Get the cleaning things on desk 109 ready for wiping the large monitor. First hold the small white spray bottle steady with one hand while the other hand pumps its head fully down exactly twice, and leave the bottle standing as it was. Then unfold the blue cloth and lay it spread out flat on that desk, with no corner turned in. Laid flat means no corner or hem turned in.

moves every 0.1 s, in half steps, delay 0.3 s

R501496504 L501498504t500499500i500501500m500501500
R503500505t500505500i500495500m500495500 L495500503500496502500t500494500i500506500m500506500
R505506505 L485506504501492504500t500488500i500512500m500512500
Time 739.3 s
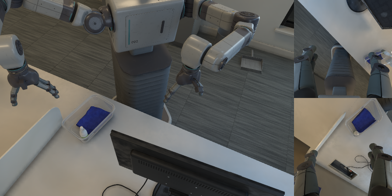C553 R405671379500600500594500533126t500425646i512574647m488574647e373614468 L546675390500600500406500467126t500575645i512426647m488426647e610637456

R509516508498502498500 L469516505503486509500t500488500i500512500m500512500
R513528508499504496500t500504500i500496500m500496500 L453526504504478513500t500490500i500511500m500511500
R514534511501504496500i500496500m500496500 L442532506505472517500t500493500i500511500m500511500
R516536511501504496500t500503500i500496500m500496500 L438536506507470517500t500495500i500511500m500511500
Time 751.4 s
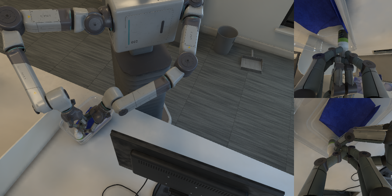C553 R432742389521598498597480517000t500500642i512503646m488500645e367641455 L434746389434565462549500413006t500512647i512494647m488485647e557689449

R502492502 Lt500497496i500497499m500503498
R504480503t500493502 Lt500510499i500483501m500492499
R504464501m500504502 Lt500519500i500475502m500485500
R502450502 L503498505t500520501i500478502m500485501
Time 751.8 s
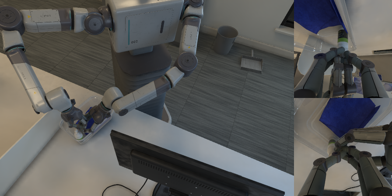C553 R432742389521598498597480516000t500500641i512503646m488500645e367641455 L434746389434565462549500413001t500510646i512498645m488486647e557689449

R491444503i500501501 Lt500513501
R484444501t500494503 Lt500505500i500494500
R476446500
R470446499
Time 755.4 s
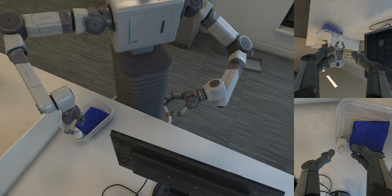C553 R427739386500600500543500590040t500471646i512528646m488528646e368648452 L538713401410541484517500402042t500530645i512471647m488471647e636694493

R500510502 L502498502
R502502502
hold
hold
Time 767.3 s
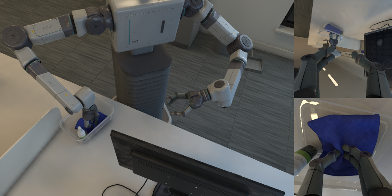C553 R440763408500600500543500590003t500486646i512506648m488506648e368660449 L539713401410541485516500401042t500530645i512471647m488471647e636694493

R502480502t500516494i500488495m500487494
R502460502t500514494i500489495m500488494
R503442505t500513495i500490496m500489495
R509422506t500512495m500490495
R513406508t500511496i500491496
R519396507500496498500m500491496
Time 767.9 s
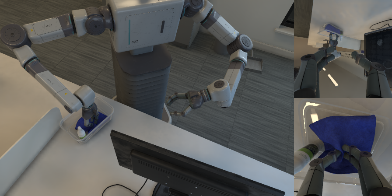C553 R440759408500600500543500590003t500486646i512506648m488506648e368657450 L539713401410541485516500401042t500530645i512471647m488471647e636694493

R525396506498494498500t500510496i500492496
R535398500499488496500
R543402495499482492500
R552404493498476489500
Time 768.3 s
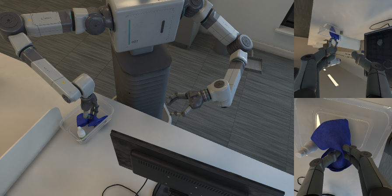C553 R442741409500600500542500591003t500486646i512506648m488506648e368644452 L539713401410541485516500401042t500530645i512471647m488471647e636694493

R554408491498474489500
R557406489498474487500
R555408489498474487500e531644438
R556410491498472489500e552646420
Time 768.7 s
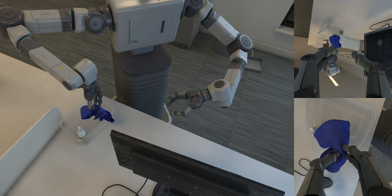C553 R453716407507600498528500596003t500486646i512506648m488506648e368647452 L539713401410541485516500401042t500530645i512471647m488471647e636694493

R563412490496470489500m500492496e572612409
R571418490494468489500e576556409
R575422490492466486500e566506422 L502494502498500502500
R578424493490462486500e561480429
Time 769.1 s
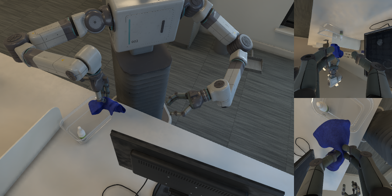C553 R464699405515599499511499599003t500487646i512506648m488506648e373668441 L539713401410541485516500401042t500530645i512471647m488471647e636694493

R576430493490464486500e553468440
R566442491492472486500e542464454
R556454491494478489500e539476462
R540466493495486491500 L500498502
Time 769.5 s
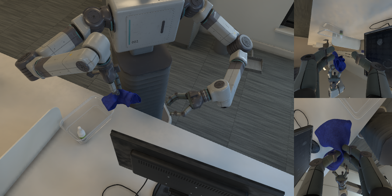C553 R480682402525597499484505599002t500487646i512506647m488506648e388673424 L539713401410540485516500401042t500530645i512471647m488471647e636695493

R529476495497490493500
R521484497497494495500
R514490500
hold
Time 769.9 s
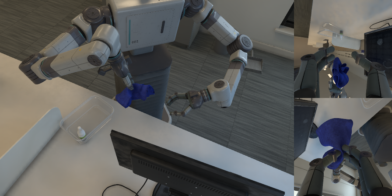C553 R493672400532595500468511594002t500487646i512506647m488506648e397668415 L539713401410540485516500401042t500530645i512471647m488471647e636695493

R500496502
R500496502
R500496502500498498500
hold
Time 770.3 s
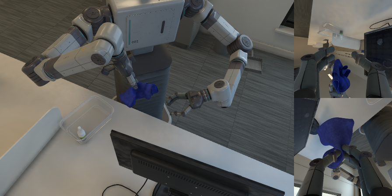C553 R496670399534594499466513593002t500487646i512506647m488506647e400668413 L539713401410540485516500401042t500530645i512471647m488471647e636695493

R500498502500500500500
hold
hold
hold
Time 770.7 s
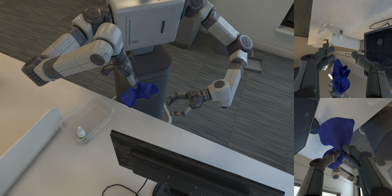C553 R496670399535594500465513593002t500487646i512506647m488506647e400668413 L539713401410540485516500401042t500530645i512471647m488471647e636695493

hold
hold
hold
hold
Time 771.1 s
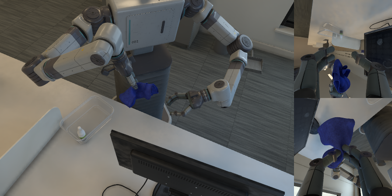C553 R496670399535594500466513593002t500487646i512506647m488506647e400668413 L539713401410540485516500401042t500530645i512471647m488471647e636695493

hold
hold
hold
hold
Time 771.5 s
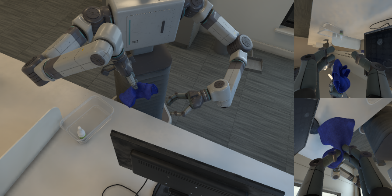C553 R496670399535594500466513593002t500487646i512506647m488506647e400668413 L539713401410540485516500401042t500530645i512471647m488471647e636695493

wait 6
L500488502506496501500t500497500i500503500m500503500
L498474500516494501500t500495500i500505500m500505500
L496456499526490502500m500505500
L492442499534486504500t500495500i500505500m500505500
L492430497540484505500t500495500i500505500m500505500
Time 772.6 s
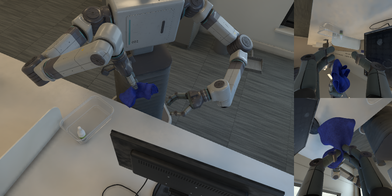C553 R496670399535594500466513593002t500487646i512506647m488506647e400668413 L539712401410540485518502402041t500530645i512471647m488472647e636694493

L492426497544482503500t500498500i500502500m500502500
L492428497546482504500t500494499i500504499m500505499
L492430497544484505500t500499500i500501500m500501500
L490430496544482505500t500495499i500504499m500504499
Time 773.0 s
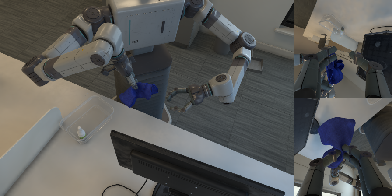C553 R496670399535594500466513593002t500487646i512506647m488506647e400668413 L538701400410542486526526407029t500523645i512477647m488478647e637688489

L488430498544482505500t500501500i500500501m500499500
L486438500544482505500
L482442499544482505500t500502501
L478444498544482503500
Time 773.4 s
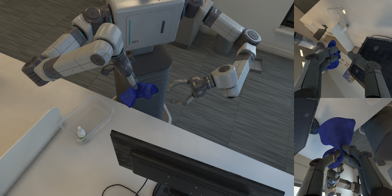C553 R496670399535594500466513593002t500487646i512506647m488506647e400668413 L536684398411543488538559428021t500519645i512481646m488481646e638676483

L476446500544482503500
L476448500544482505500
L476448500544482505500
L476450500540484505500
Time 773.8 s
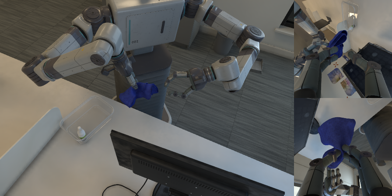C553 R496670399535594500466513593002t500487646i512506647m488506647e400668413 L532674398411544491543577453024t500521645i512480647m488480646e637670479

L471454501536486504500
L468466499526490502500
L466476498514494502500
L472486499
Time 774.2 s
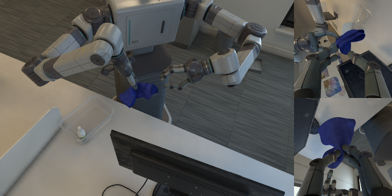C553 R496670399535594500466513593002t500487646i512506647m488506648e400668413 L527663397410543493544589486024t500521646i512480647m488480646e634663474

L482492501
L492494501
hold
L501498504
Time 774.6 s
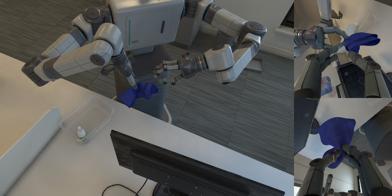C553 R496670399535594500466513593002t500487646i512506647m488506648e400668413 L519657396410543494543590501024t500521646i512480647m488480646e630658469

hold
hold
hold
L493498503
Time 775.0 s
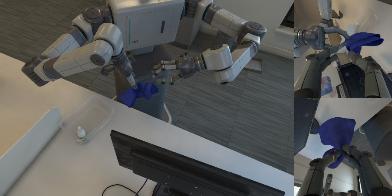C553 R496670399535594500466513593002t500487646i512506647m488506648e400668413 L519657396410543494543590500024t500521646i512480647m488480646e630658469

L485500504
L475500502
L469502503
L473506504
L481508503
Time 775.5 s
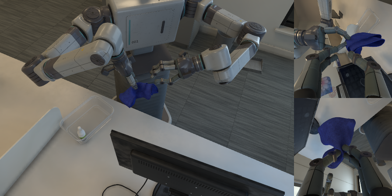C553 R496670399535594500466513593002t500487646i512506647m488506648e400668413 L516658396410543494543590500024t500521646i512480647m488480646e629658468

L491510503
L499514504
L501512504
L499508504
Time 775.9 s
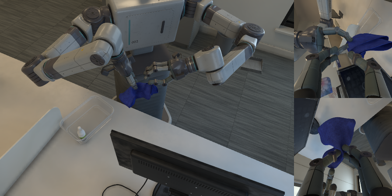C553 R496670399535594500466513593002t500487646i512506647m488506648e400668413 L511659396410543494543590500024t500521646i512480647m488480646e627659466

hold
hold
hold
L500500502
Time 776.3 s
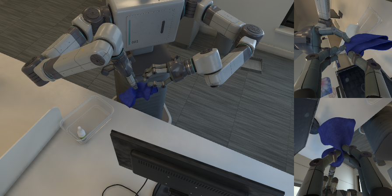C553 R496670399535594500466513593002t500487646i512506647m488506648e400668413 L511662396410543494543590500024t500521646i512480647m488480646e627660466

L498502502498502502500
L495506503495508505500
L491506505490516509500
L489506506486522510500
L489504506484526511500
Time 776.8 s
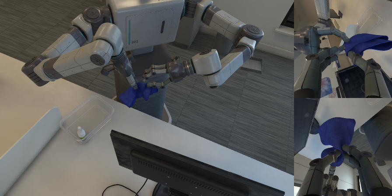C553 R496670399535594500466513593002t500487646i512506647m488506648e400668413 L510663396410542494542591500024t500521646i512480647m488480646e627661466

L487504506484528513500
Ri500493497 L487502506484526513500
L489502506486522510500
L493498505491516507500
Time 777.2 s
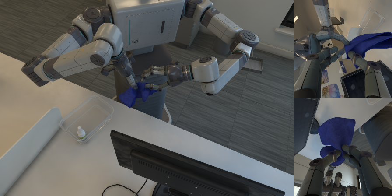C553 R496670399535594500466513593002t500487646i512506647m488506648e400668413 L508665397407536505535593485024t500521646i512480647m488480646e623668463

R501496504
L499498506500502502500
hold
hold
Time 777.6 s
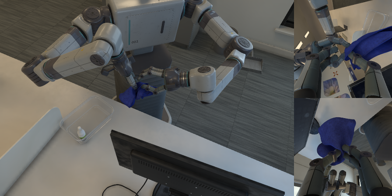C553 R496670399535594500466513593002t500487646i512506647m488506648e400668413 L505665398406530518524593471024t500521646i512480647m488480646e616673459

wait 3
Lt500498499i500503499m500501500
Lt500495500i500506500m500504501
Lt500495500m500504500
Lt500496500i500505500m500505500
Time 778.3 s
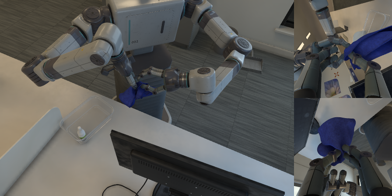C553 R496670399535594500466513593002t500487646i512506647m488506648e400668413 L505665398406529518523593471024t500521646i512480647m488480646e616673459

Lt500495500i500506500m500506500
Lt500495500i500506500
Lt500495500i500506500m500505500
Lt500495500i500506500m500506500
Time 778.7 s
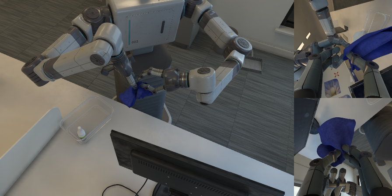C553 R496670399535594500466513593002t500487646i512506647m488506648e400668413 L505665398406529518523593471015t500516645i512485647m488483647e616673459

Lt500495500i500506500m500506500
Lt500495500i500506500m500506500
Lt500495500i500506500m500506500
Lt500494500i500506499m500506500
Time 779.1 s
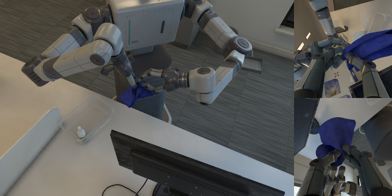C553 R496670399535594500466513593002t500487646i512506647m488506648e400668413 L505665398406529518523593471002t500510646i512492647m488490647e616673459

Lt500496498i500504498m500502499
Lt500489495i500511495m500508496
Lt500483491i500516493m500513494
Lt500480490i500518492m500515493
